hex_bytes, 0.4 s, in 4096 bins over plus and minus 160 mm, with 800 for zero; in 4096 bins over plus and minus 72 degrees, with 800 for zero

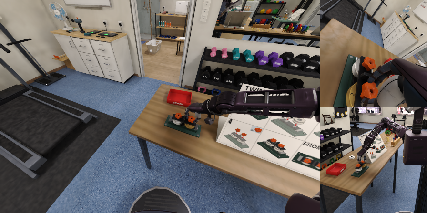R 158 437 327, 0 100 0, -67 0 74, 28, tips 13 18 105, 20 58 106, 6 59 106, -9 35 48, -18 35 43. Base. Camera 526, 0 73 69, 100 0 0

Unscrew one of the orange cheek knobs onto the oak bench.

8037FA8207FE80084F83A80A72E81C80C89F81280289181680C7F48127FE7FA80D800800800
